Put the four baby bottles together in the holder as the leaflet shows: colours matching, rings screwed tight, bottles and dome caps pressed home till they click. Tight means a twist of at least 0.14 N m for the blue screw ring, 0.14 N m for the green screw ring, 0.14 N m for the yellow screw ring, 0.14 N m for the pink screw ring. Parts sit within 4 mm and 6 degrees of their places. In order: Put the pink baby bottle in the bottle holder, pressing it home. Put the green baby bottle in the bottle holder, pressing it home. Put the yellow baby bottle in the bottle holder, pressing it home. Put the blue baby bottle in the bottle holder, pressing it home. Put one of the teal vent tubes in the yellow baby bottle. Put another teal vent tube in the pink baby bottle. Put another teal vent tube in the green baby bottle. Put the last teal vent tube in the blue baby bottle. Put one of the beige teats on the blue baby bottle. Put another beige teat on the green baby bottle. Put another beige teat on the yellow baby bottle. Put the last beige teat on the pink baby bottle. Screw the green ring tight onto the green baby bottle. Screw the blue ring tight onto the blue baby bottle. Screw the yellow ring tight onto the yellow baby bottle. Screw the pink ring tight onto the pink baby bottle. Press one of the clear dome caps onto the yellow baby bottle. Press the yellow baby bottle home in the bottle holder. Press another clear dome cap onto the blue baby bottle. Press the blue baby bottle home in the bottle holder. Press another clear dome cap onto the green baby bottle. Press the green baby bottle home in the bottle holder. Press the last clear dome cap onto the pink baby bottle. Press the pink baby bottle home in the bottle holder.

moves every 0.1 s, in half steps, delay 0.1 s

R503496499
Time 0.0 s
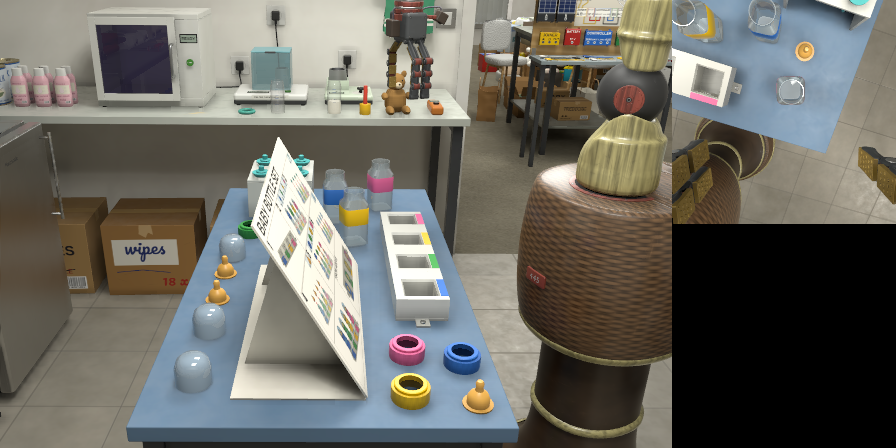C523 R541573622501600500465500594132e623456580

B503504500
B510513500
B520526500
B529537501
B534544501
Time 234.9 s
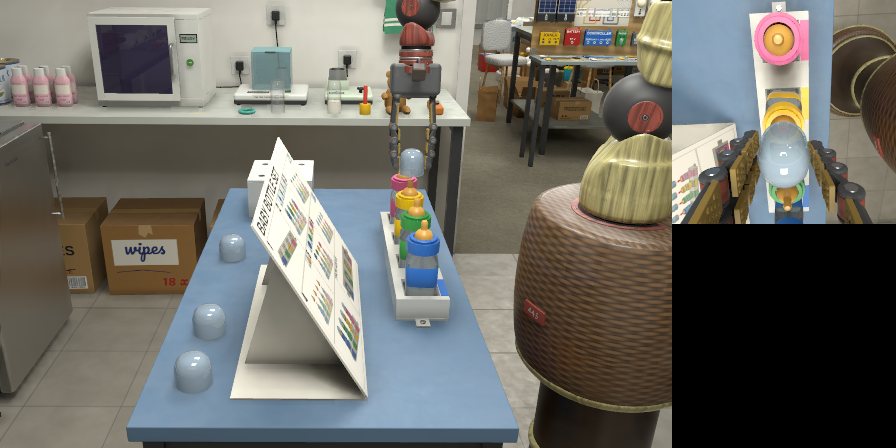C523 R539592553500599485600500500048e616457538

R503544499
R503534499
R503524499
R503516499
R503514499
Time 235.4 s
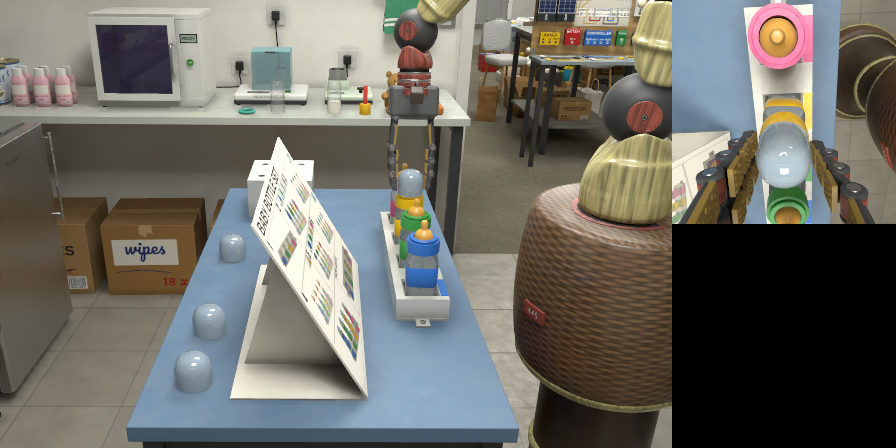C523 R538601553500599485600500500051e610460540

R503514499
R503514499
R503514499
hold
hold
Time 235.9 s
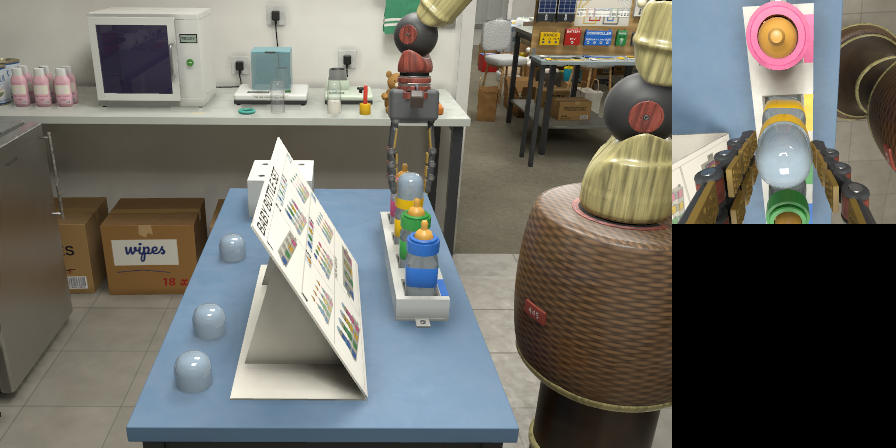C523 R538602553500599485600500500053e608461540

R503508499
R503502499
R503498499
R503494499
R503492499
hold
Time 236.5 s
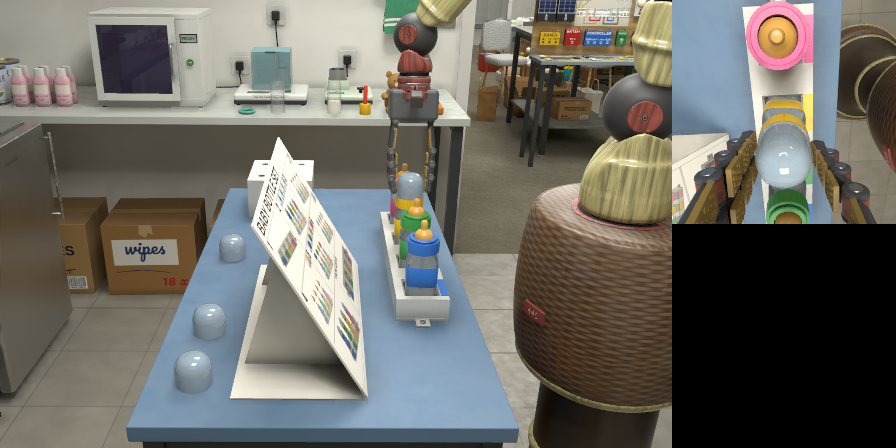C523 R538602553500599485600500500053e608460540

R503490499
hold
hold
R503494499500500500517
R503496499
R503498499
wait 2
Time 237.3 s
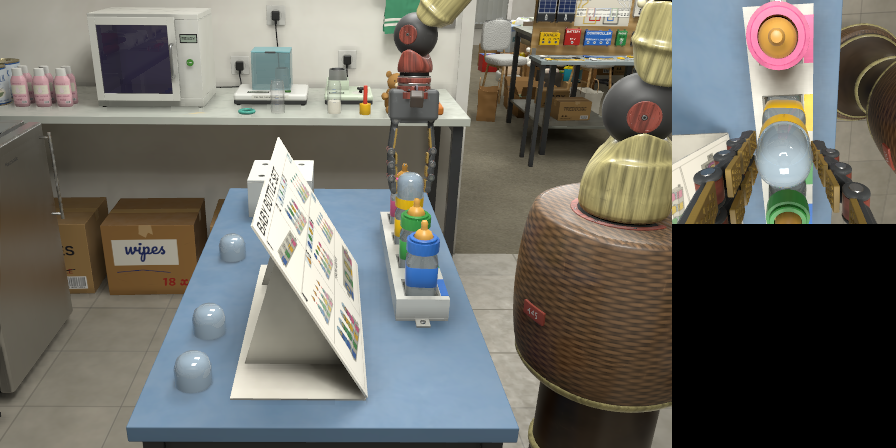C523 R538602553500599485600500500055e609460540

hold
hold
hold
hold
R502510497504504501500
R503528495509510501500
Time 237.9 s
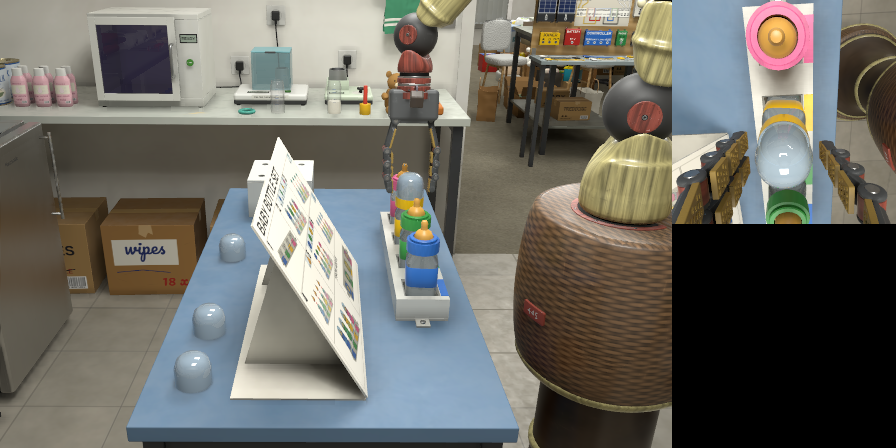C523 R538603553500599485600500500070e608460540

R503552495510512500500
R502564497510510500500
R503564499512506501500
R503554499512502501500
R504540501512500501500
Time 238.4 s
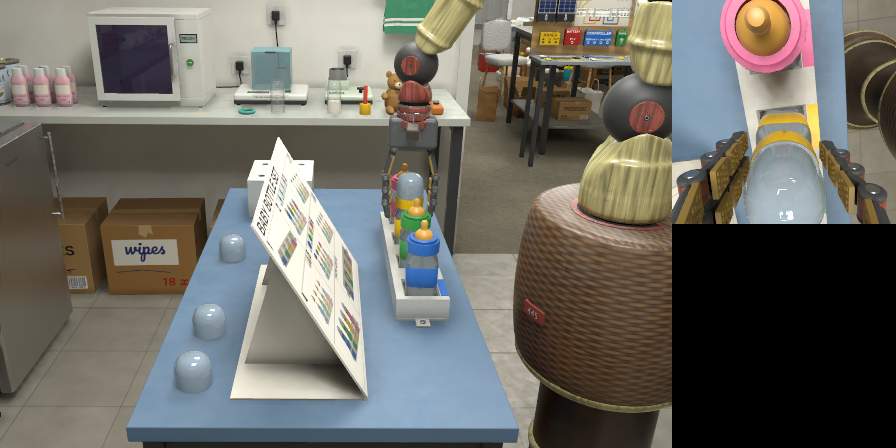C523 R538617552500600494600500492070e601464540

R503526499512500501500
R503510499
R503502499
hold
R503498499500500500470
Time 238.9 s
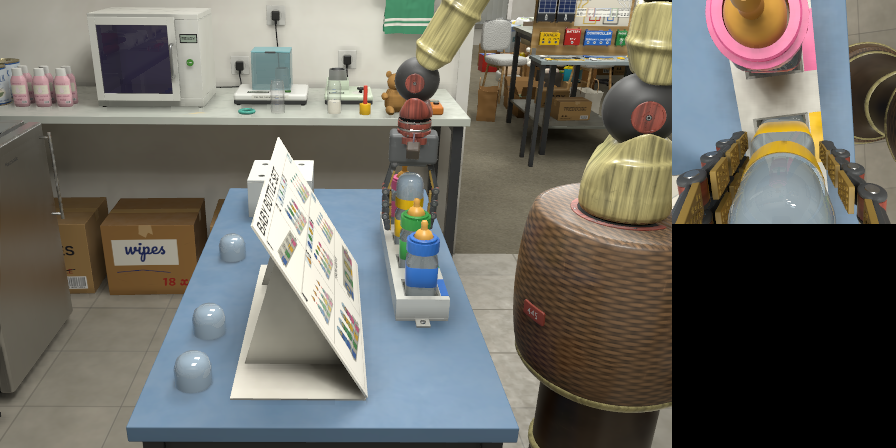C523 R539622552500600500600500492070e597467540

hold
hold
hold
hold
hold
hold
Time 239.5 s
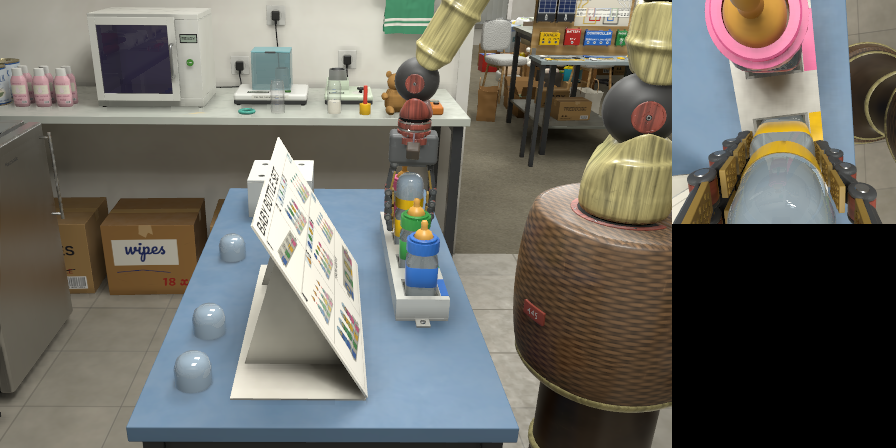C523 R539622552500600500600500492056e596467540

R503496499
hold
hold
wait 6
R504496501500490500500
R504496501500484500500
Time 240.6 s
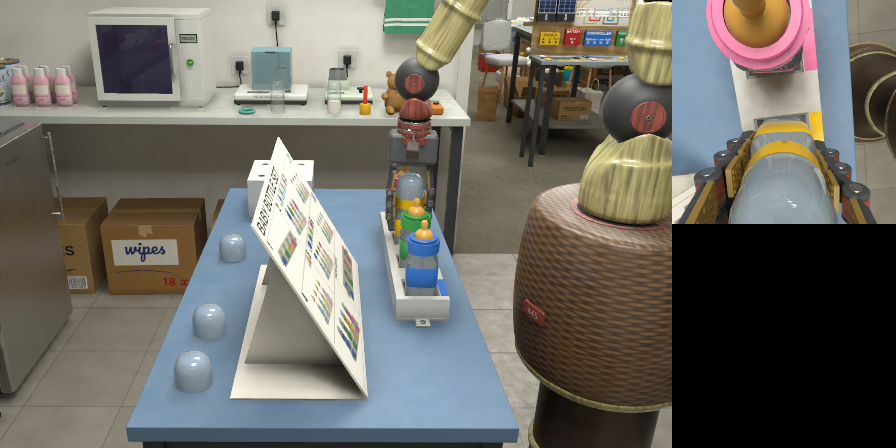C523 R538622552500600500600500492053e597467540

R503496499500484500500
hold
R504498498
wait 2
R504500498
R504508498
R504516498
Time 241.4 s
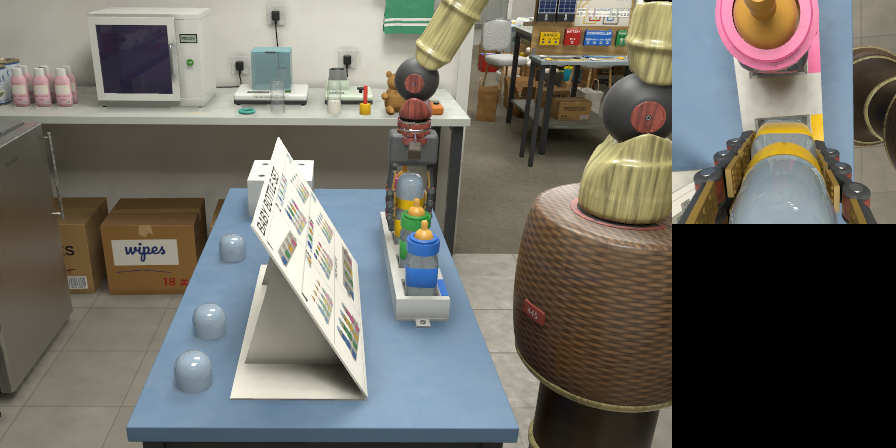C523 R538622553500600500600500497053e596467540

R504518498
hold
hold
R504510498
R504504498
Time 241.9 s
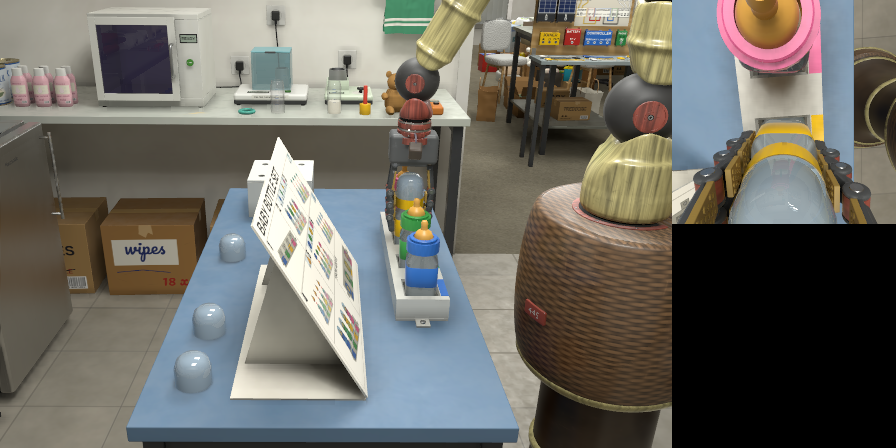C523 R538622553500600500600500498054e596467540

R504500498
R504494498
R504492498
hold
hold
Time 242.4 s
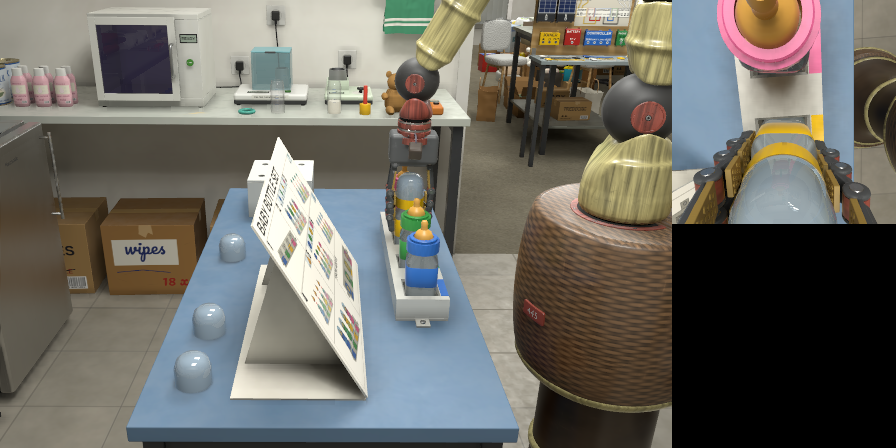C523 R538622553500600500600500498054e597467540

R504494498500494500518
hold
R504496498
hold
hold
hold
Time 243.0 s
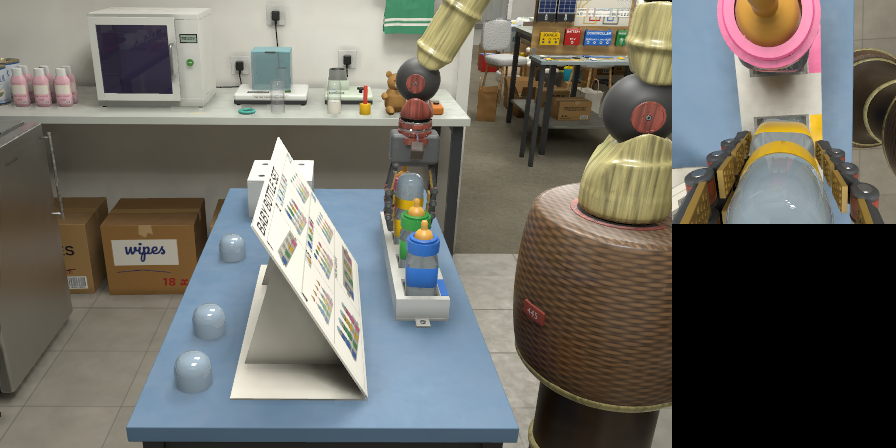C523 R539622552500600500600500500066e597466540

hold
hold
hold
R503476499
R503454499
R500422500
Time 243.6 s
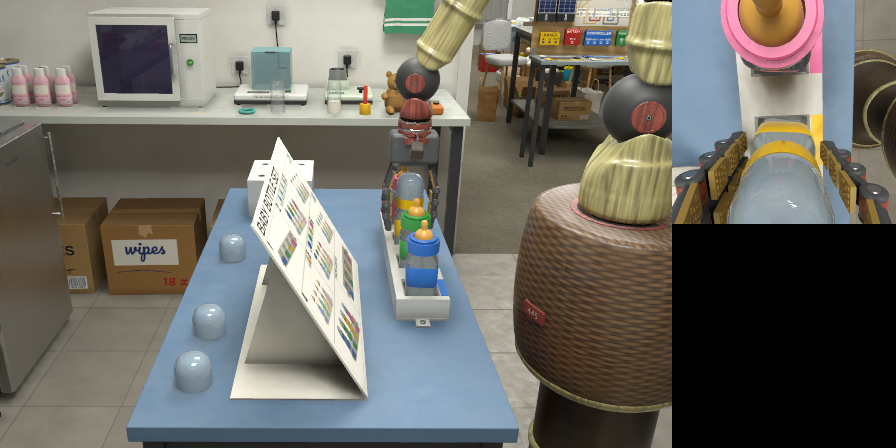C523 R539621552500600500600500501072e597466539

R503402499500500500506
R501386498
R499382497499504497500
R491382492499510497500
R481384485499514497500
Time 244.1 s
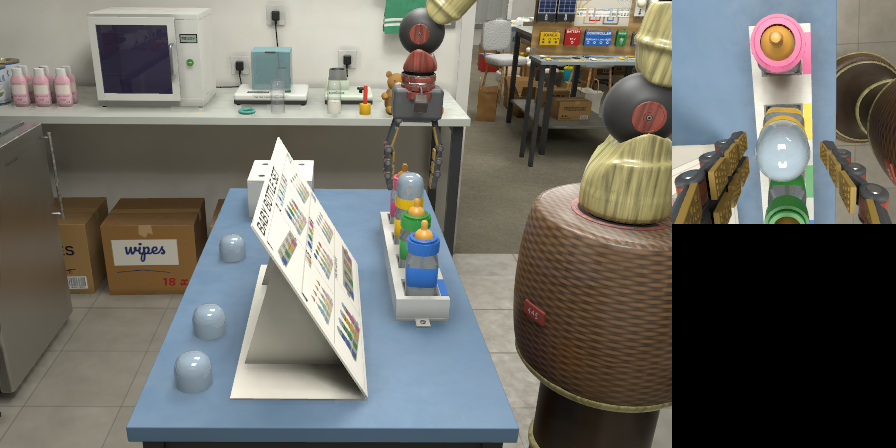C523 R539597552499600500600501500072e615458536

R466392472500516500500
R451404461500518500500
R436426446498518499500
R422444436498518499500
R414462431498518499500
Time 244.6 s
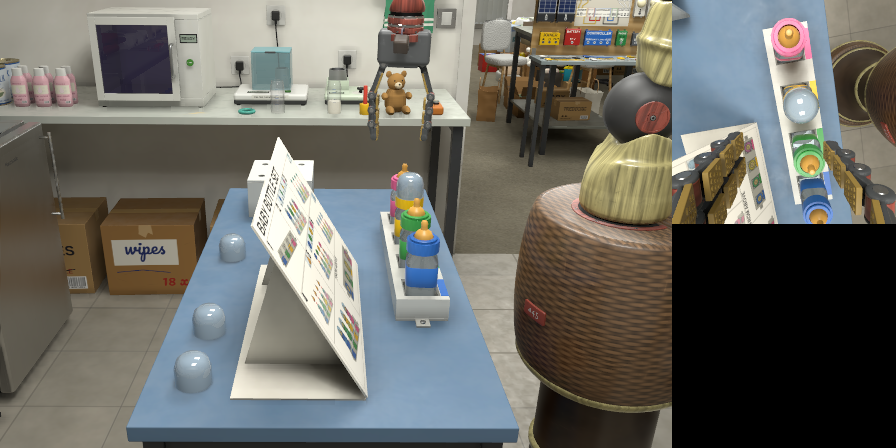C523 R529573544499600501599501486078e621454533

R414472428498518499500
R415478426497518501500
R414478428499520502500
R414478428499520502500
R412478427499518502500
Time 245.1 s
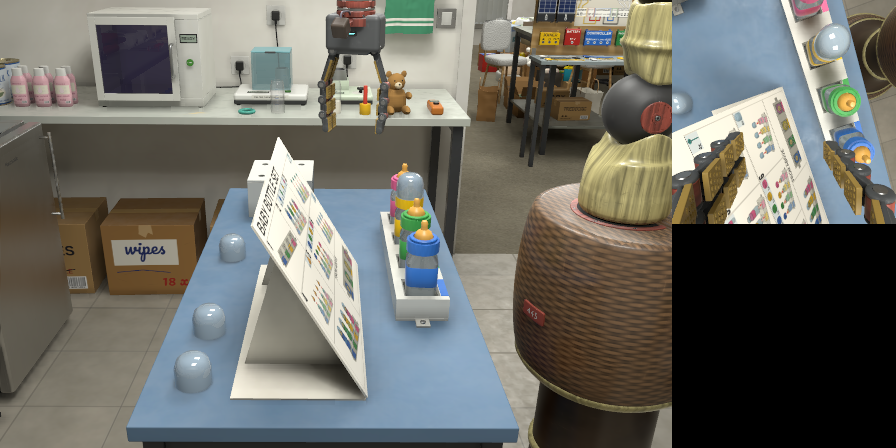C523 R507566527501600501595499470078e604457530

R412478427498518503500
R414478428499518502500
R417478427499518502500
R414478428499518502500
R414478428498518503500
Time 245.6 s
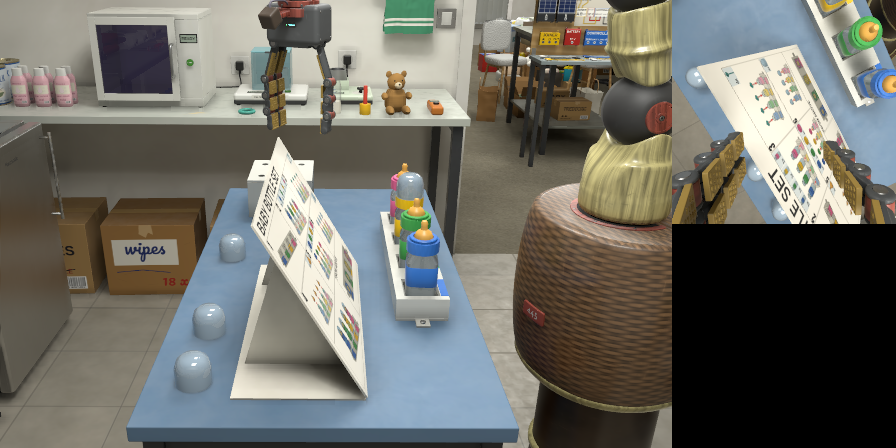C523 R485561508501600501589499455078e585464523

R414482428498518503500
R417496430499518502500
R419518434499518502500
R431552445499518502500
R448580456499518502500
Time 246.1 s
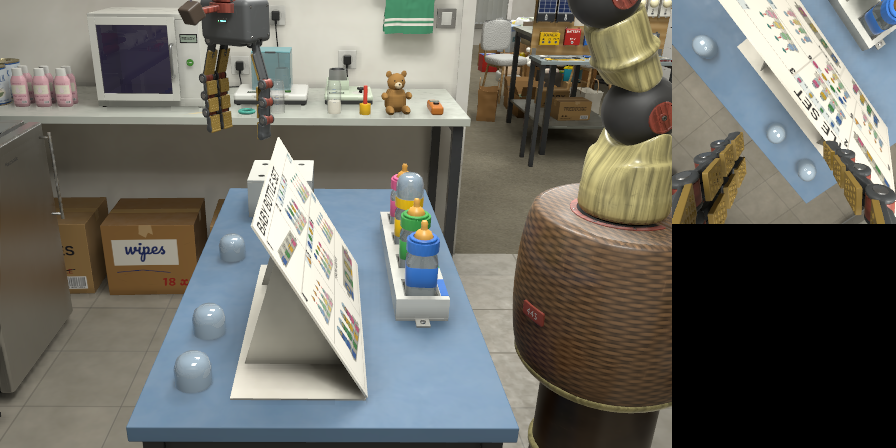C523 R463559490501600501581500442078e564477514

R466600472499518502500
R475606480498518503500
R485612487498518503500
R490614490499518502500
R492616494499518502500
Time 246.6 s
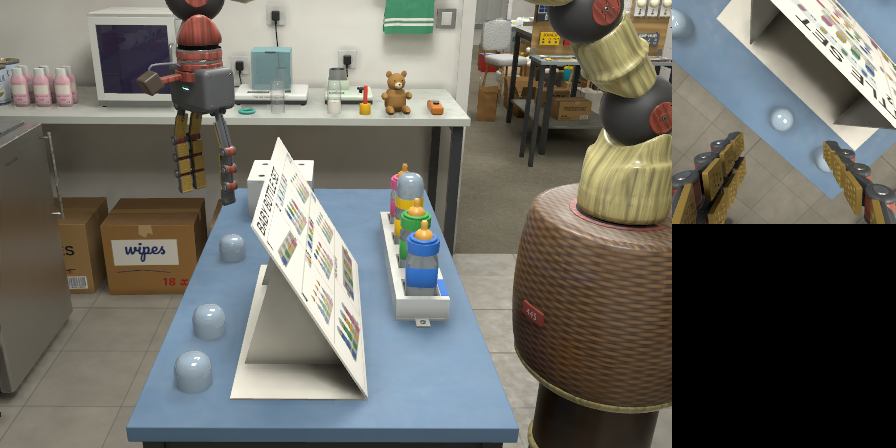C523 R453583482501600500571500430078e552491509

R495614497499518502500
R498608499499518502500
R502598501499514502500
R502576504501510503500
R502552504
